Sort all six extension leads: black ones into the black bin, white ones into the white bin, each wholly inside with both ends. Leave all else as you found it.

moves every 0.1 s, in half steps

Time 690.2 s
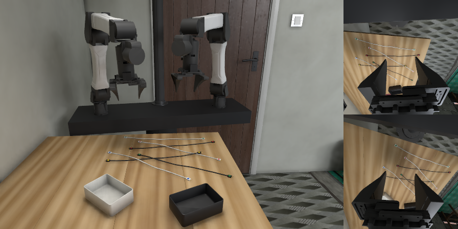C520 R459564470500600500599500517075 L517562490501600502599499516075

R500500500500500500497
R502504501500496500500 L505500498
R505512504500488500489 L513502495497498501500
R511532510499470502500 L536502488495496502500
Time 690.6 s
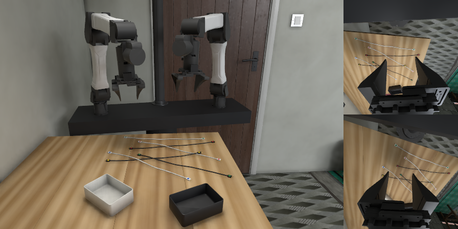C520 R459565471501600500598499521061 L518563489500600501599499517075

R521558517499444502486 L568502479491494505500
R530582521499420502500 L597500468487492505500
R532600522496406503488 L619500463484490506500
R533608524496400503500 L628502459481490502500
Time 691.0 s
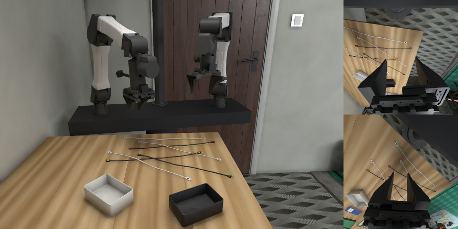C520 R465579474501600498578501562035 L534563483497600493597504522075

R530608525496402503491 L633504452481490502500
R526598524498408504500 L631506447480490500500
R523584522498420504497 L635508444481490498500
R517568519498434504500 L629508448481490493500
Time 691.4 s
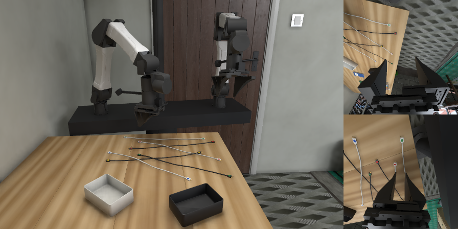C520 R470595478501600497536503593023 L557564474499598481596506528075

R513552515498450504500 L622506452484490492500
R507536512500466504500 L610506459486490491500
R504522506501482503500 L597504464488490492500
R501512503499490502500 L576500470490492493500
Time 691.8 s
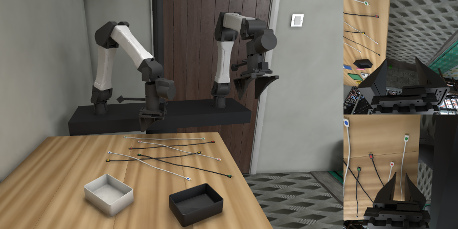C520 R471600479500600497518503598023 L575565467505596473594504533075

L557500474492496494500
R498506504 L538500480494498495500
L522502486
hold
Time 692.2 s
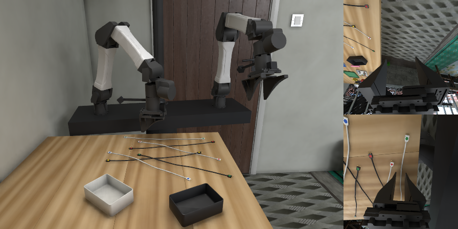C520 R471601479500600496517504598023 L580565464507595471594503535075

L507500494
hold
hold
R497504501
R497512501
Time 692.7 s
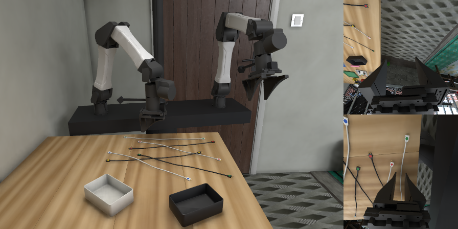C520 R471601479500600496517504598023 L581565464508595471594503535075

R499522502
R502534501
R504540500
R504538500
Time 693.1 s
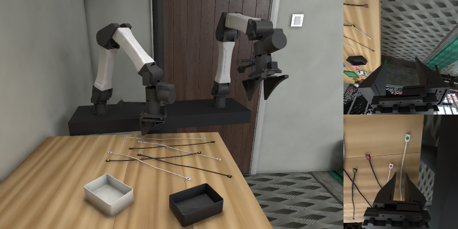C520 R472604480500600496517503599023 L581565464508595471594503535075

R502534501
R500530500
R497526501500500500495
R497524501
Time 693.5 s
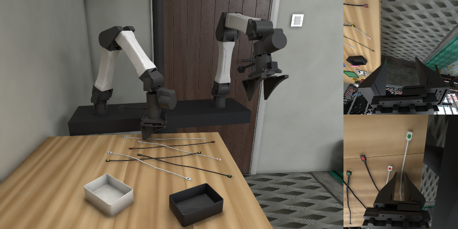C520 R472610479501600496517503599018 L581565464508595471594503535075

R498522504
R498522504499498502482
hold
hold
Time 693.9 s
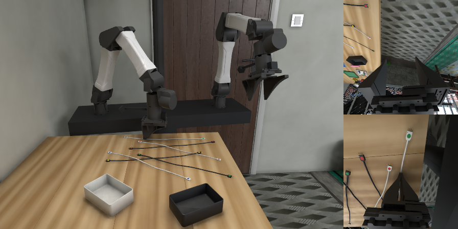C520 R472610480501600496516504599001 L581565464508595471594503535075

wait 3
R496506498500500500500
R498486495
R503450488499500497500
R510410478496500494500
R517376464493498488500
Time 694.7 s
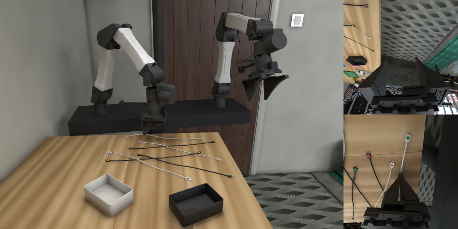C520 R472602478501600496516504599001 L581565464508595471594503535075

R516362457490496484500
R511362454490494484500
R506364454488494483500
R503374453487492485500
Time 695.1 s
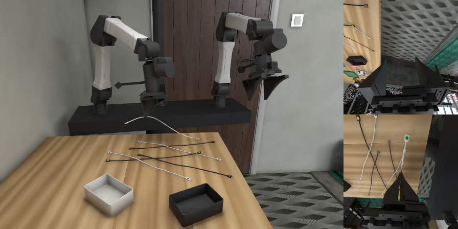C520 R475579469511599489514509599001 L581565464508595471594503535075

R499386451484490483500
R499398451482488483500
R501406452482486483500
R501418452479484483500
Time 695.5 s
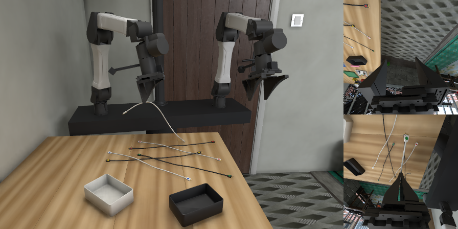C520 R475562461522596480508519598001 L581565464508595471594503535075

R501430452479486483500
R493442450478488485500
R485448442476492484500
R470450433474496485500
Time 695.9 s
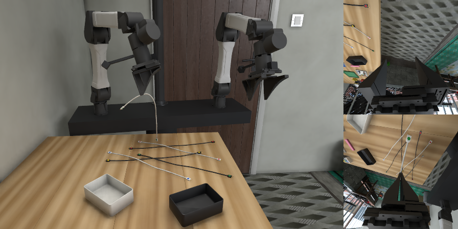C520 R473553452531590470504531595001 L581565464508595471594503535075

R455450421471502486500
R434450409469508490500
R419454400470512493500
R413458390471514495500
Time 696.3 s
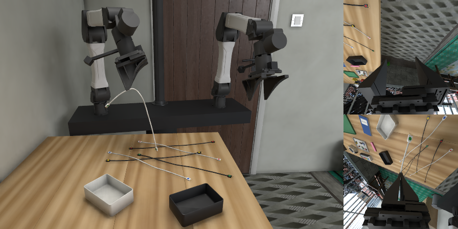C520 R462545436534581453510547588001 L581565464508595471594503535075

R413462384470514497500
R419458382468510498500
R428460382467508500500
R438464387468504503500
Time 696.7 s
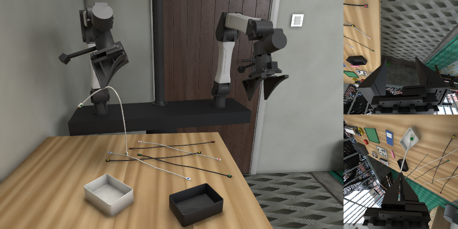C520 R448538416531571437516562577001 L581565464508595471594503535075

R452472396469502505500
R466478404471498506500
R475482413473498505500
R482486421475498506500
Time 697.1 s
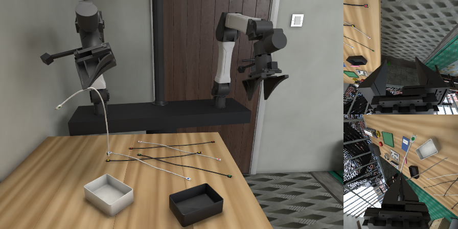C520 R442535400528561426513574566001 L581565464508595471594503535075

R484492431478498505500
R486494445482498505500
R486494456485498504500
R487496467489500504500
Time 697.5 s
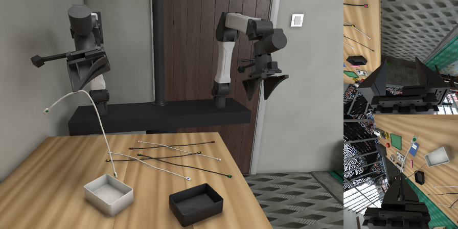C520 R440534391527554420510581558001 L581565464508595471594503535075

R490498475492500503500
hold
hold
hold
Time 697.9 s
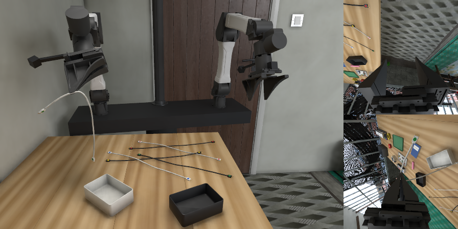C520 R439534390527553419509582557001 L581565464508595471594503535075

hold
hold
hold
hold
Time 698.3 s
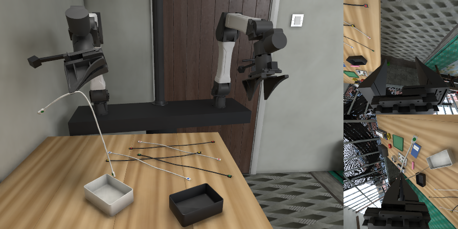C520 R439534390527553419509582557001 L581565464508595471594503535075

hold
hold
hold
hold
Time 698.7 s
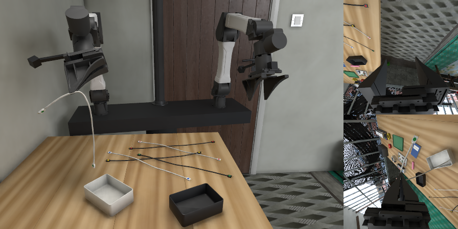C520 R439534390527553419509582557001 L581565464508595471594503535075

hold
hold
hold
hold
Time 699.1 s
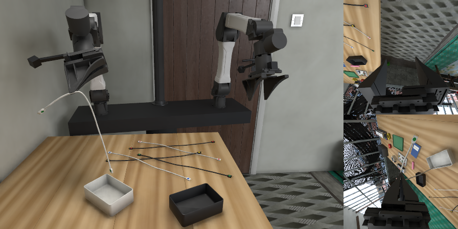C520 R439534390527553419509582557001 L581565464508595471594503535075

hold
hold
hold
hold
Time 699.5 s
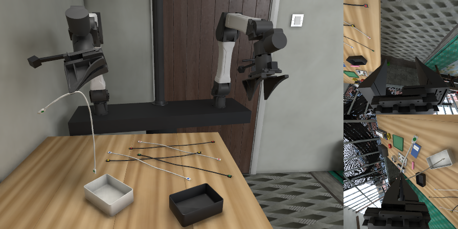C520 R439534390527553419509582557001 L581565464508595471594503535075

hold
hold
hold
hold
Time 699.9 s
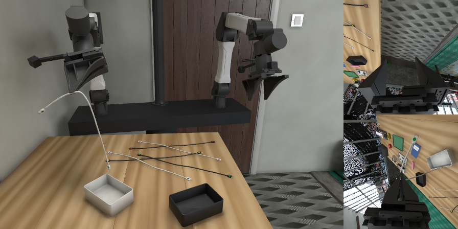C520 R439534390527553419509582557001 L581565464508595471594503535075

hold
hold
hold
hold
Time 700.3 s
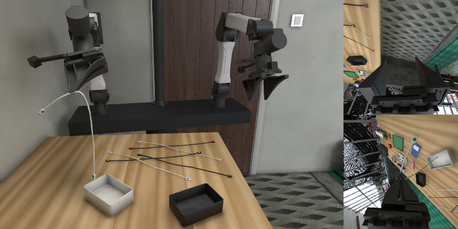C520 R439534390527553419509582557001 L581565464508595471594503535075

hold
hold
hold
hold
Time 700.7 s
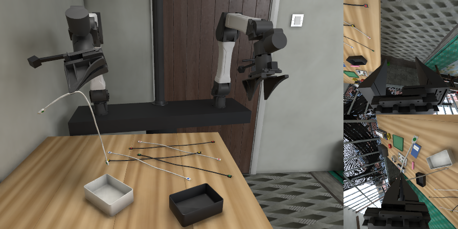C520 R439534390527553419509582557001 L581565464508595471594503535075

hold
hold
hold
hold
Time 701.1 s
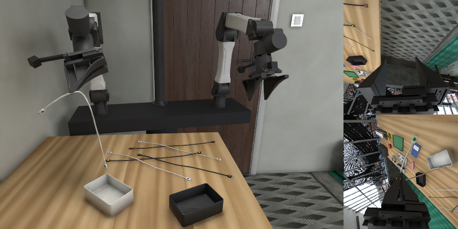C520 R439534390527553419509582557001 L581565464508595471594503535075

hold
hold
hold
hold
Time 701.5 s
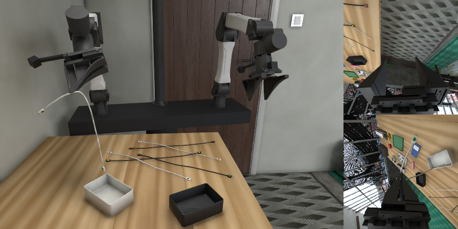C520 R439534390527553419509582557001 L581565464508595471594503535075

hold
hold
hold
hold
